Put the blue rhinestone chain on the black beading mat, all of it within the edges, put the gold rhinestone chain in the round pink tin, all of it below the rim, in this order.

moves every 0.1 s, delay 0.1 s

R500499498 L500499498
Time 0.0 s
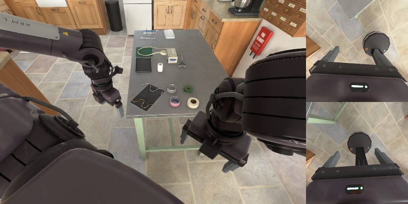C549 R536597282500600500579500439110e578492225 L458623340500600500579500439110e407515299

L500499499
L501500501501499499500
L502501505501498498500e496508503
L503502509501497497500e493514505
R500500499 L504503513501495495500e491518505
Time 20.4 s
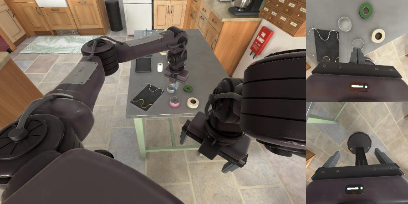C549 R535597281500600500579500439110e577492225 L533634389512598518584500446002e462559340

L465497511e481491500
L460500512499501501500e478495499
L458499512499501501500
L460498512499501501500
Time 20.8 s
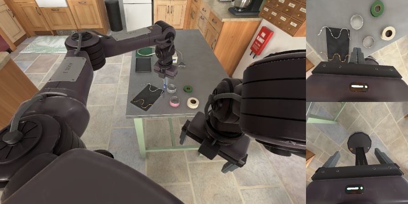C549 R535598282500600500579500439110e577492225 L518632394511598516583500445002e452555340

L464499511
L470503508500501501500
L477509506
L485518503
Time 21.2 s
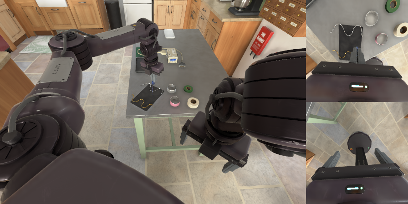C549 R536597281500600500579500439110e578492224 L503632399510598515583500443002e443555338

L491527501
L496535499500500500500
L499540498
L500538498
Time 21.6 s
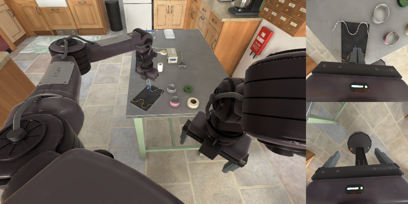C549 R536597282500600500579500439110e578492224 L498644401509599514582500443002e442560338

L499532498
L500527497e510509501
L500523497
L500516499
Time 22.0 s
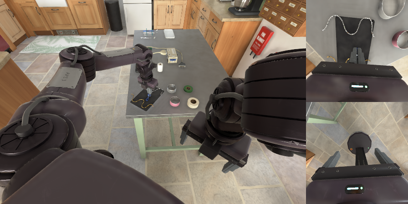C549 R536597281500600500579500439110e578492224 L498660400509599514582500443002e445566338

L500511498500500500520
L500505498
hold
hold
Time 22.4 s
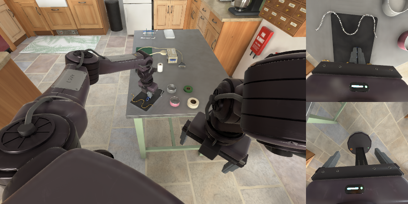C549 R536598281500600500579500439110e578492225 L498666400510599514582500443002e447568338

hold
hold
hold
hold
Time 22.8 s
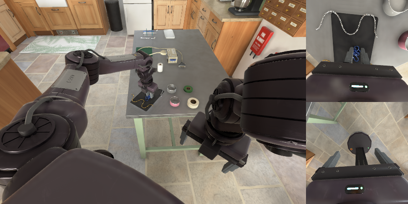C549 R536598282500600500579500439110e578492225 L497666400509599514582500443022e447568338

hold
L500492498
L497486496500501500538
L488482488
L478482480499501501500
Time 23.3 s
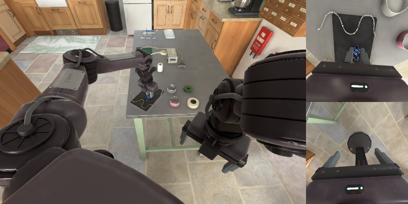C549 R536598281500600500579500439110e578492225 L497663400509599514582500443022e445567337

L471493476498502501500
L472506476
L482513483499501501500
L493512493499501501500
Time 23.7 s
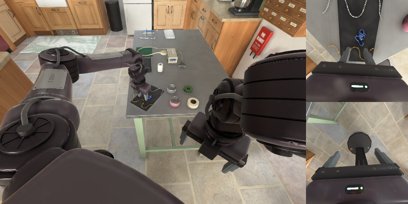C549 R536598282500600500579500439110e578492225 L486661391509599512581500441049e431564334

L499507497
hold
hold
hold
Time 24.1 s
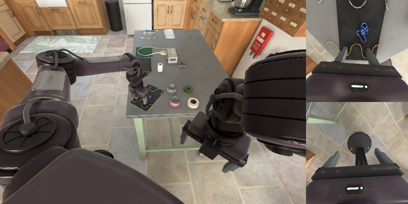C549 R536598282500600500579500439110e578492225 L484665389508599511580500440060e430565333

hold
L501499499
L501500499
L499501499
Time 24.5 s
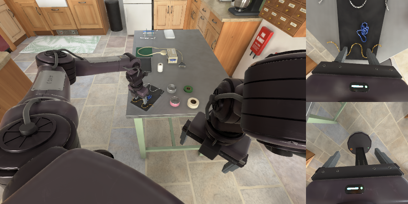C549 R536598282500600500579500439110e578492225 L484665389508599511580500440060e431565333

L498502499
L498502498
L499502498
L499503498
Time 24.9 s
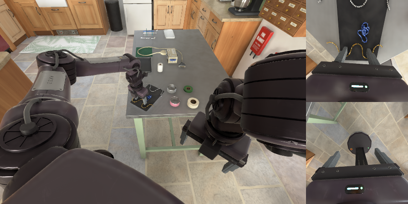C549 R536598282500600500579500439110e578492225 L483666389508599511580500440060e430566333

L500504498
L500505498
L500504499
L500499499
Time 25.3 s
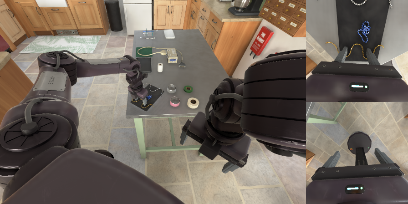C549 R536598282500600500579500439110e578492225 L483667389508599511580500440060e431566333

hold
hold
hold
hold
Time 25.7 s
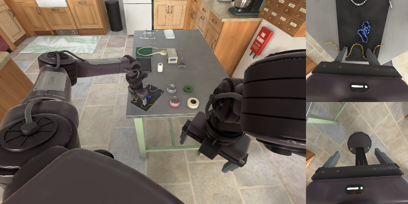C549 R536598282500600500579500439110e578492225 L483667389508599511580500440060e431566333

hold
L500499499500500500491
hold
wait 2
L500499498501500500460
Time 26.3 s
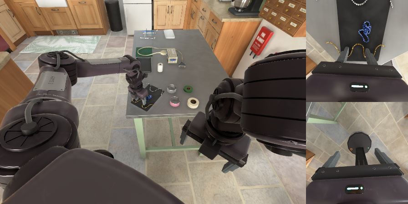C549 R536598282500600500579500439110e578492225 L483667389508599511580500440051e431566333

L500499498501500500460
L500499498500500500490
L500499499500500500490
L500499499500500500495
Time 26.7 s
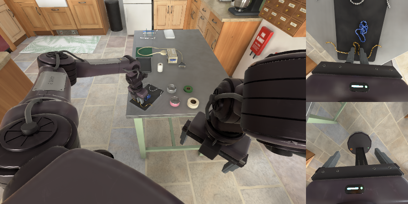C549 R536598282500600500579500439110e578492225 L483667389508599511580500440011e430566333

L501499499500500500484
hold
hold
hold
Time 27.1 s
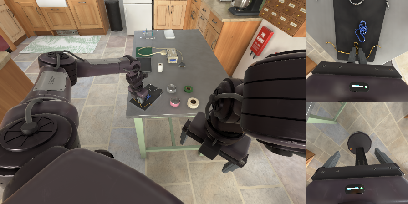C549 R536598282500600500579500439110e578492225 L483667389508599511580500440004e431566333

hold
L500497498
L500493498
L500487499
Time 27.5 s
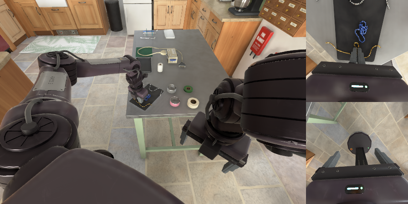C549 R536598282500600500579500439110e578492225 L483667389508599511580500440002e431566333

L500478499
L500469498
L500459498
L500453498
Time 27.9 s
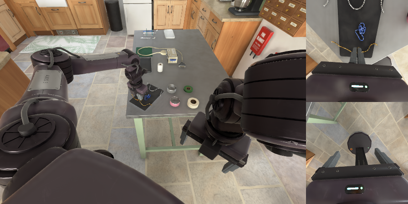C549 R536598281500600500579500439110e578492225 L483658389508599511580500440002e428563332

L500451498
L500455498
L500462499
L501471499e502491501
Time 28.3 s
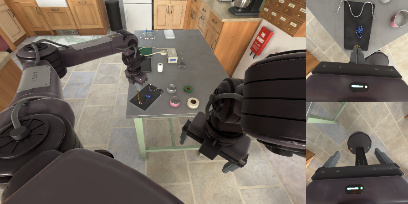C549 R536598282500600500579500439110e578492225 L483638389508599511580500440002e425558331

L501481498e502491503
L500489499e502494502
L500495498
hold
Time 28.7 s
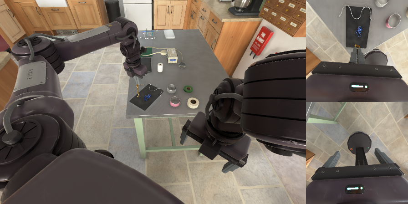C549 R536598282500600500579500439110e578492225 L483629389508599511580500440002e425555331

hold
hold
L500499499
hold
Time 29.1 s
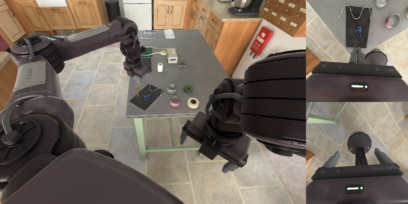C549 R536598282500600500579500439110e578492225 L483628389508599511580500440002e425555331

hold
hold
hold
hold
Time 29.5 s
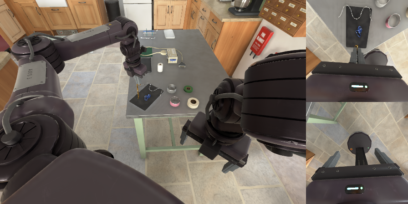C549 R536598282500600500579500439110e578492225 L483628389508599511580500440002e425555331

hold
L503499498
L507499498
L513499498e510495505
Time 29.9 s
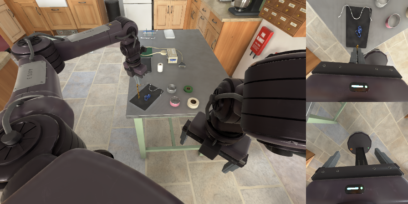C549 R536598282500600500579500439110e578492225 L484629389508599511580500440002e425555331

L519500499e515492507
L527500499501499500500e521490509
L533500498501499499500e526488510
L537499498e530486510
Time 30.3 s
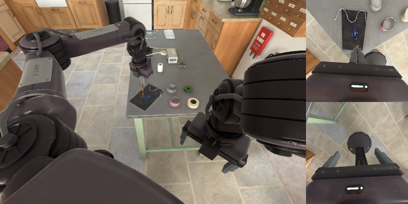C549 R536598281500600500579500439110e578492225 L492629389508599511581500441002e431552334

L539500498e534490510
L540500498501499499500
L541501498
L541501499
